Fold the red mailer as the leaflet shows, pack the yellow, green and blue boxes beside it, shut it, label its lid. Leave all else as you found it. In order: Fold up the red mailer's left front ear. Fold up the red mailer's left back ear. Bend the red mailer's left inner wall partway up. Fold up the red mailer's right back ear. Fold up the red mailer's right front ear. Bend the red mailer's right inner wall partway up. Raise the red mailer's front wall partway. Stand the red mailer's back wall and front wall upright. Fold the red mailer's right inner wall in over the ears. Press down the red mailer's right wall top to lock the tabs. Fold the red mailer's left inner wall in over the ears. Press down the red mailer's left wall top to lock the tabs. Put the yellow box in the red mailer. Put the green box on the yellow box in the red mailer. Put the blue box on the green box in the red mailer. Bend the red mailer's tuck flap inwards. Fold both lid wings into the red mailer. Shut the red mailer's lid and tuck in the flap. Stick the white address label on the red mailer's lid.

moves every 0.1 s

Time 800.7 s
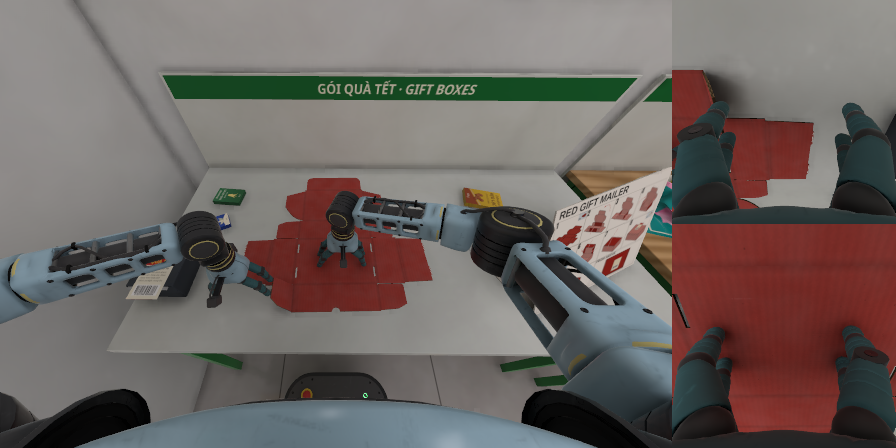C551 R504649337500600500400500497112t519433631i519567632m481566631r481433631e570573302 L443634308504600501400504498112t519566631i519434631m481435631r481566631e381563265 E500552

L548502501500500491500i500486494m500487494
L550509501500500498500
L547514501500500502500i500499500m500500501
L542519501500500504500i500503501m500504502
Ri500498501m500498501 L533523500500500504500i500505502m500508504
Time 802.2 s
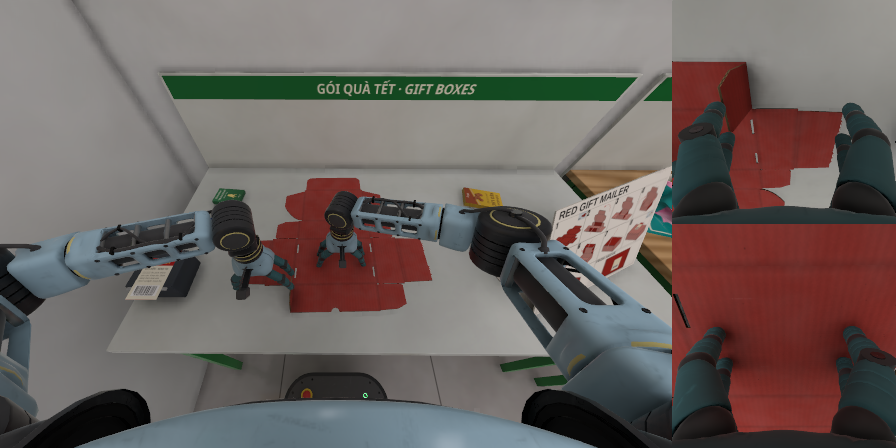C551 R504649336500600500400500497112t519434631i519567630m481567631r481434631e569573302 L454629312497600501400497498112t519566631i519434632m481436632r481566631e388566277 E500552

Rm500496502 L467486558499500516500e516489523
L464492571499500517500e522490528
Ri500496502 L462501579500500516500
L464512581500500512500
L467523580
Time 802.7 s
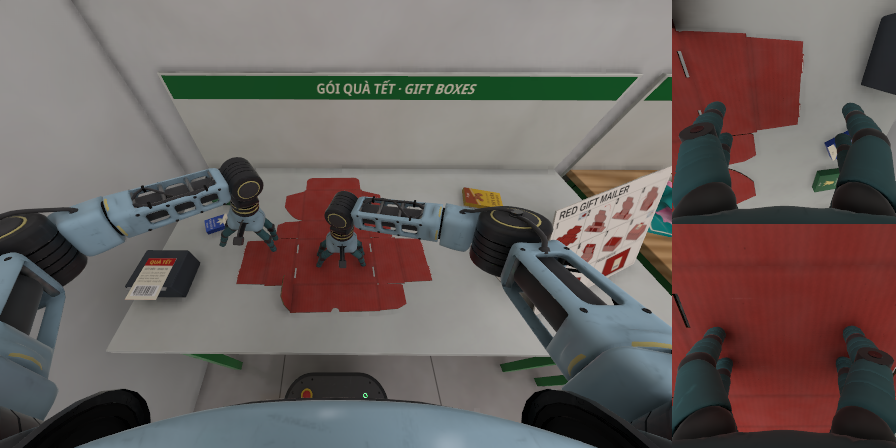C551 R504649336500600500400500497112t519434631i519567631m481567631r481434631e569573301 L439629341477597498403477498112t519566631i519434632m481434631r481566631e397563287 E500552

Rr500506503 L472529573
L477529561
Rt500505502i500495502m500496502 L483522544
L490513525
hold
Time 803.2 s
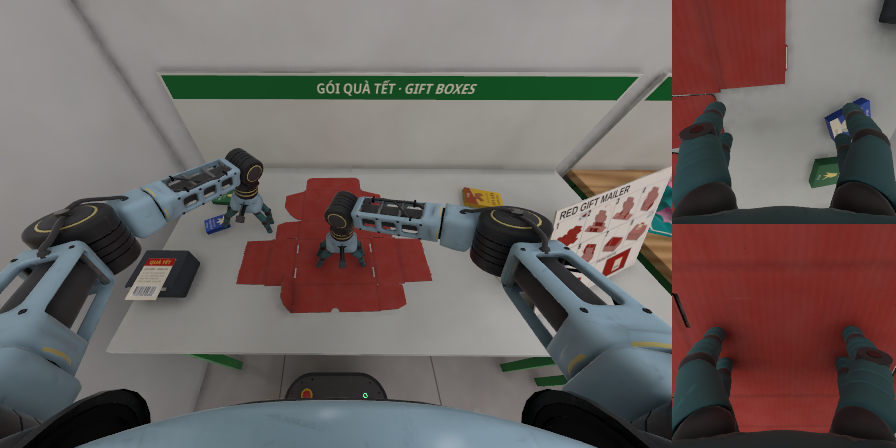C551 R504649336500600500400500497112t519434631i519566631m481566631r481433631e569573301 L431638361476597498403476498112t519566631i519434632m481434631r481566631e410567296 E500552

Rt500506501
Rm500496501r500507502
L500501501501500500500
Rt500505502m500495501
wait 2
L501500500
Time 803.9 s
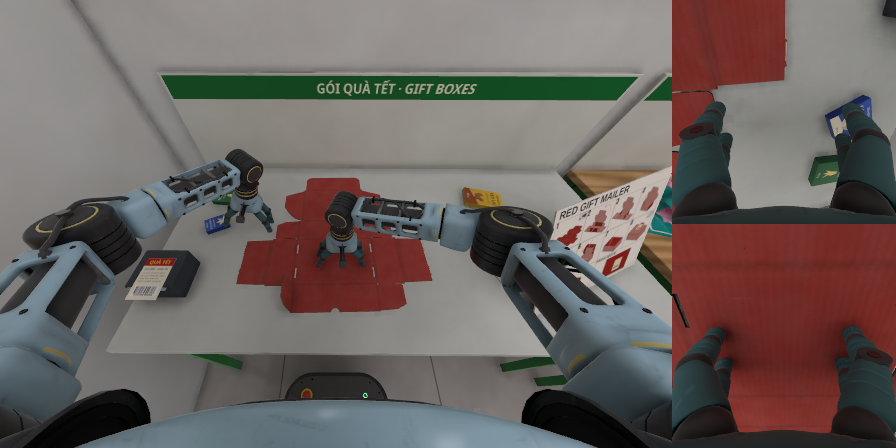C551 R504649336500600500400500497112t519434631i519566631m481566631r481433631e569573301 L431638362476597500403476498112t519566631i519434632m481434631r481566631e410567296 E500552

L501506500
Ri500495502 L501518500
L500525501
Rr500508503 L500523501
Rt500504503 L502515500
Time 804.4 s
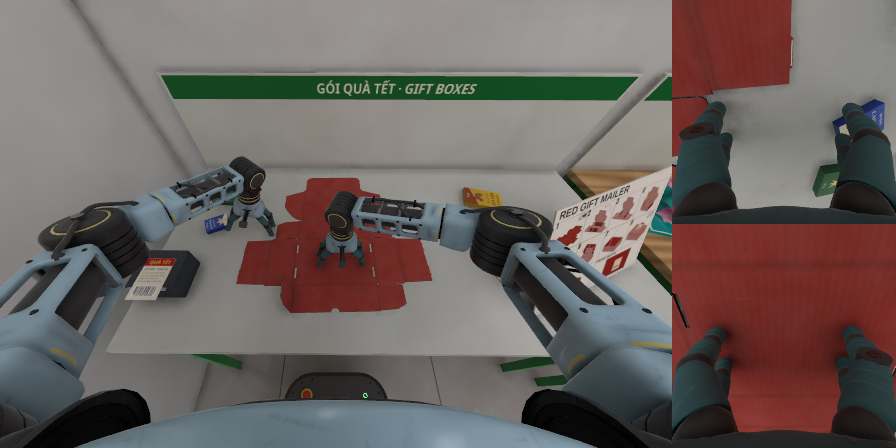C551 R504649336500600500400500497112t519434631i519566631m481566631r481433631e569573301 L431643362476597500403476498112t519566631i519434632m481434631r481566631e413570296 E500552

Rm500496503 L506508500500500500500
L508504500i500500499
Ri500495502 L509503500
L508503500
Rt500505501 L506502500
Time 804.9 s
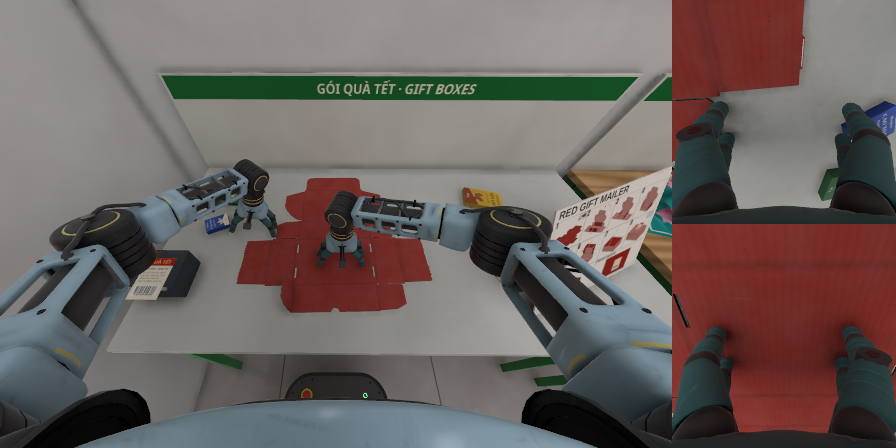C551 R504649336500600500400500498112t519434632i519566631m481566632r481434631e569573302 L433646362477597500403477498112t519566631i519437632m481437632r481566631e414571297 E500552

Rm500495501 L504501500i500496498
L503500500i500494498m500495499
Rt500505501 L503499500i500493497m500494498
L503498500i500492497m500493498
Ri500495501m500496501 L503496500i500492497m500492497
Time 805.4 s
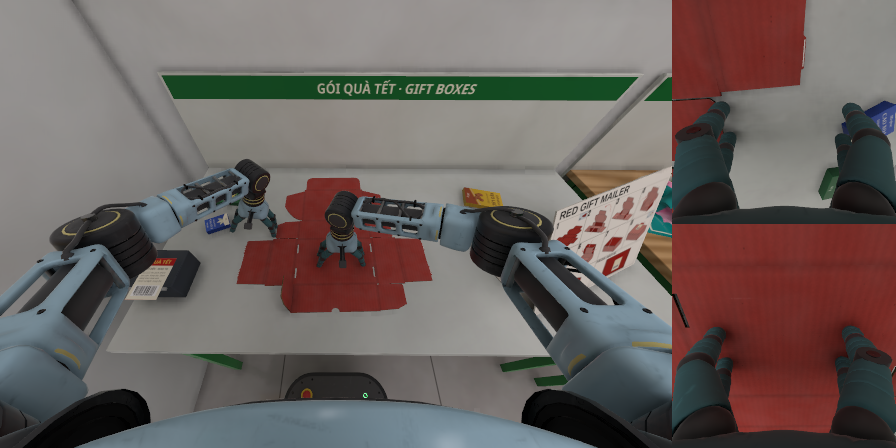C551 R504649336500600500400500497112t519434631i519566631m481566631r481434631e569573301 L433645362476597500403476498112t519566631i519438632m481438633r481566631e415571296 E500552

L503492500i500491497
L503489500500500496500i500491497m500491497
L504487500500500490500i500490496m500491496e488492497
L507485500500500486500m500491496
Ri500496502r500508502 L512482501500500485500i500490496m500491495
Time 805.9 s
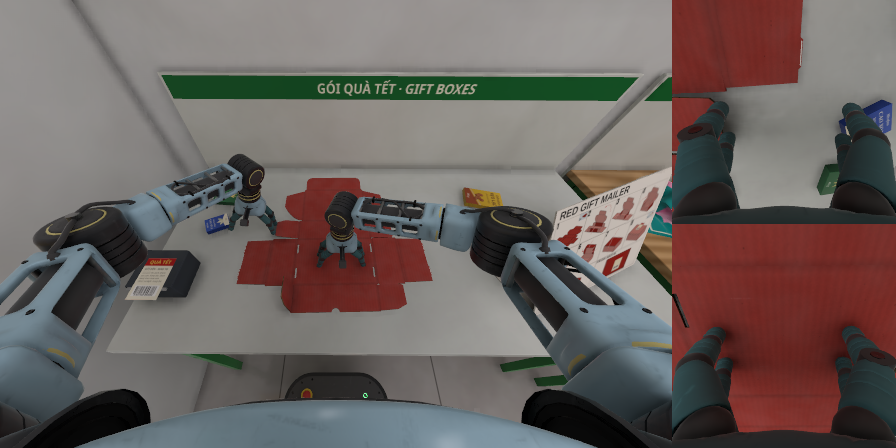C551 R504649336500600500400500497112t519434631i519566631m481566631r481434631e569573301 L434642362483599500402483498112t519566631i519437632m481437633r481566631e411568295 E500552

L519481501500500484500i500489495m500490495
Rt500505502m500496502 L526482501500500484500i500488495m500489495
Ri500496502 L534487501500500484500i500486494m500488495
Rr500508503 L542493501500500486500m500487494
Rt500505503 L548502501500500491500i500486494m500488495
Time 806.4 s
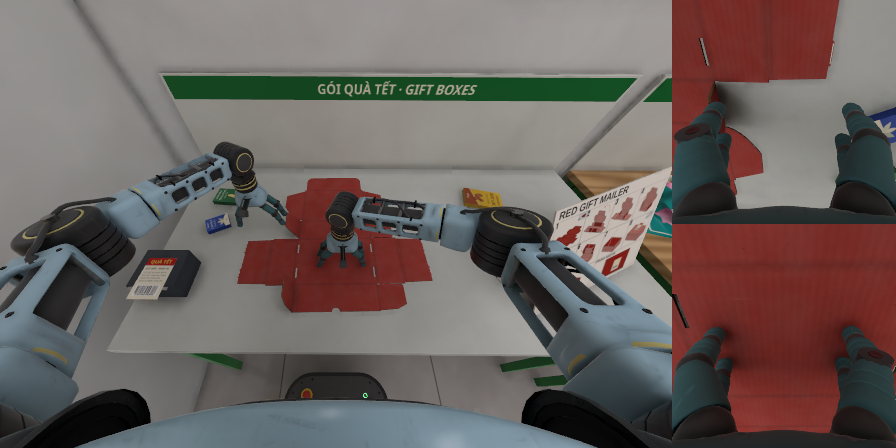C551 R504649336500600500400500498112t519434631i519566631m481566631r481434631e570573302 L442634363504600500400504498112t519566631i519434631m481433630r481566631e409568295 E500552

L551509501500500498500m500497499
L548514501500500502500i500499500m500502502
Ri500495502 L542519500500500504500i500505502m500506503
Rr500507503 L534523500500500504500i500506503m500507504
Rt500505501 L524525500501500504500i500507503m500508504
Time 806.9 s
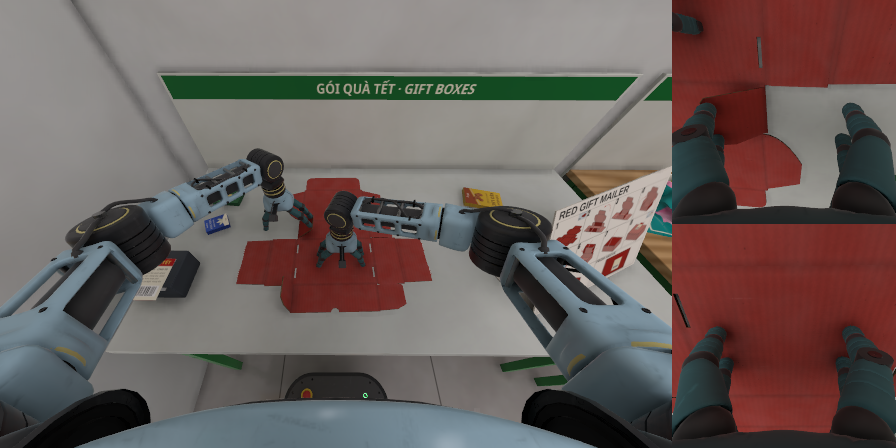C551 R504649336500600500400500498112t519434632i519566631m481566631r481434631e568573301 L462640363506600500400506498112t519566631i519427628m481427628r481566631e420571298 E500552

L515521500501500503500i500507503m500509504
Rt500504501 L507514500i500508503m500509503
Rm500495502 L497501500500500500500i500508503m500509503
L488484501500500498500i500503501m500506502e486491499
L479468500500500499500m500503501e476482499
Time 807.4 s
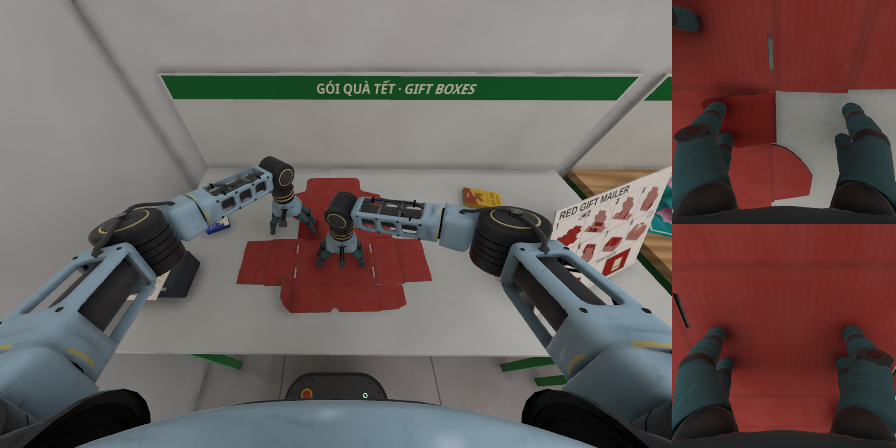C551 R504649336500600500400500498112t519434631i519566631m481566631r481434631e568573301 L465644363504600500400504498112t519566631i519434631m481436632r481566631e423572299 E500552

L470455500500500503500i500499500m500499500e473477498
Rm500495502 L465455497499500509500m500497499
L462466493499500513500
L457479487499500517500
L448489482499500521500
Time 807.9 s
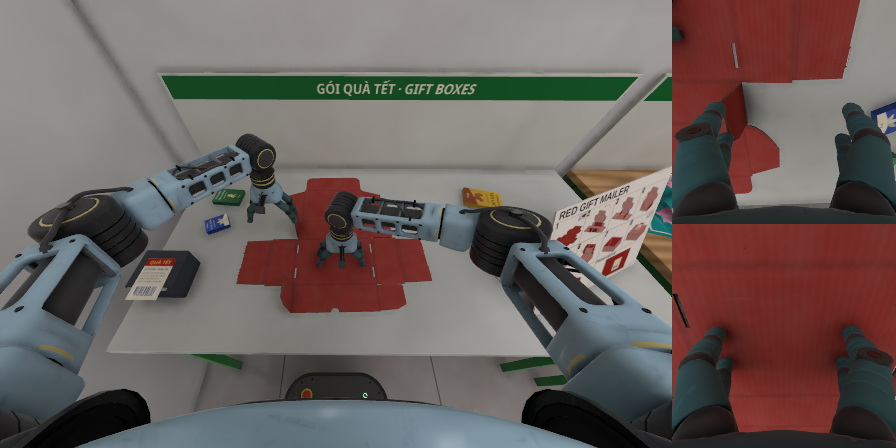C551 R504649336500600500400500497112t519434631i519566631m481566631r481434631e569573301 L450628361493600500400493498112t519566631i519434631m481435631r481566631e412564297 E500552

L439498478499500519500
Rr500507502 L433510474499500513500
L431520472
L433526472e459501466
Rt500504501 L440526475e466500469
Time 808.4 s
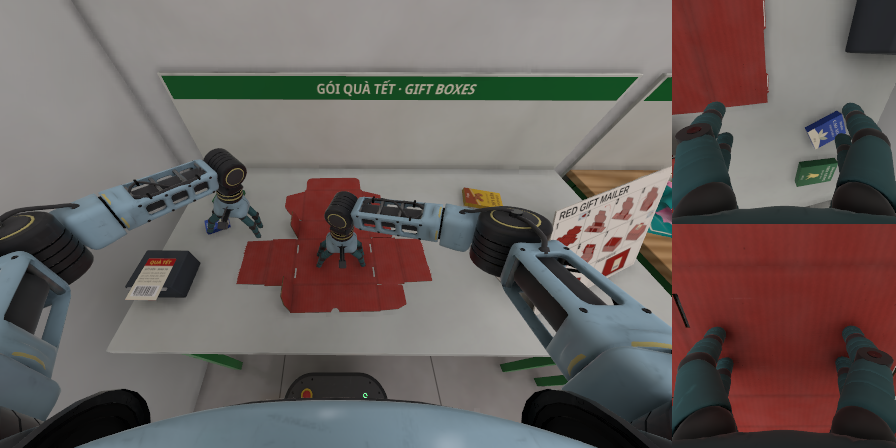C551 R504649336500600500400500498112t519434631i519566631m481566631r481434631e569573301 L426631351476597500403476498112t519566631i519434631m481434631r481566631e396563287 E500552

L450523479
Rm500495502 L464517485
L480509492
Ri500495502
Rr500507503
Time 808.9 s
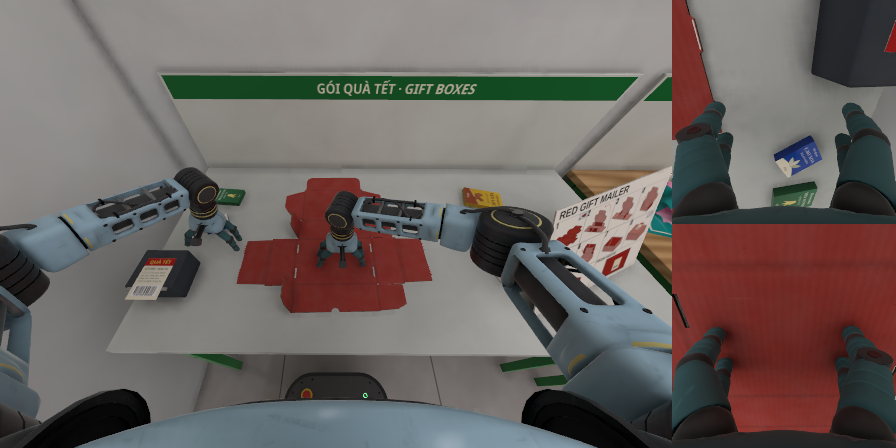C551 R504649336500600500400500498112t519434631i519566631m481566631r481434631e569573301 L409638344476597500403476498112t519566631i519434631m481434631r481566631e389563279 E500552

Rt500504502
hold
Rm500495502r500507503
hold
Rm500495502 L501501501
Ri500495502 L502501502
hold
L501500501
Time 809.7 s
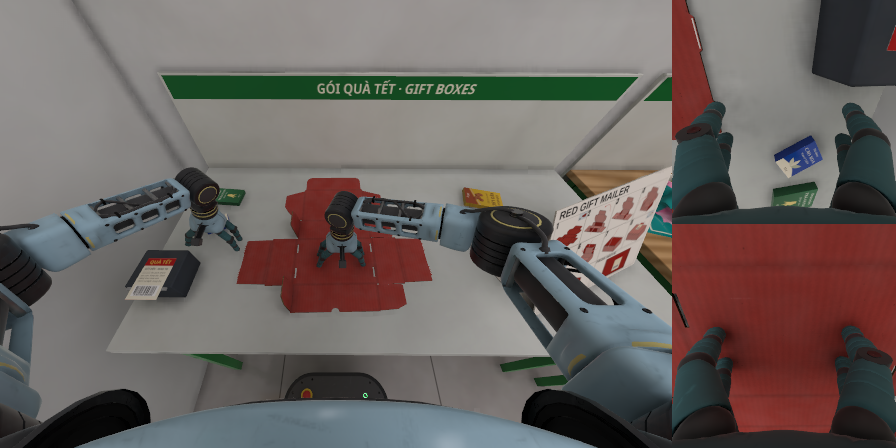C551 R504649336500600500400500498112t519434631i519566631m481566631r481434631e569573301 L409639345476597499403476498112t519566631i519434631m481434631r481566631e389563280 E500552

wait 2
L500511499
L501521499
Ri500496502 L501523499
L502519500
Rm500496501r500508502 L504511500
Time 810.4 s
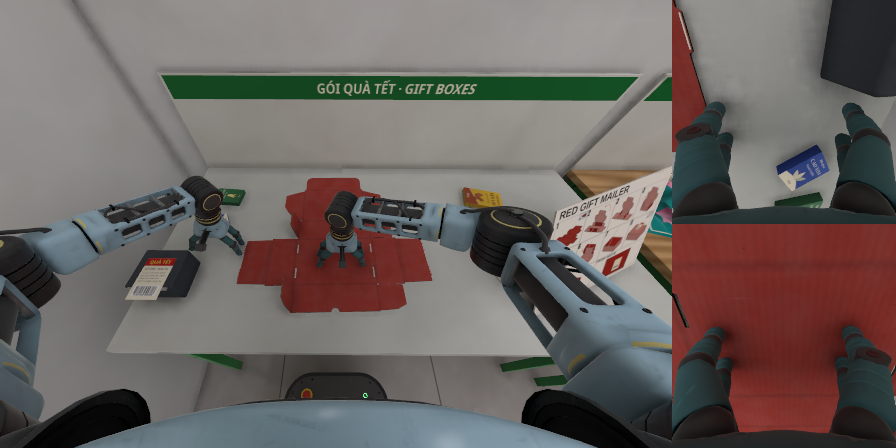C551 R504649336500600500400500497112t519434631i519566631m481566631r481434631e569573301 L409645344476597499403476498112t519566631i519434631m481434631r481566631e391566280 E500552

L507505500
L509502500
L510502500
L508501500500500501500m500498499
Ri500495501 Lm500496498
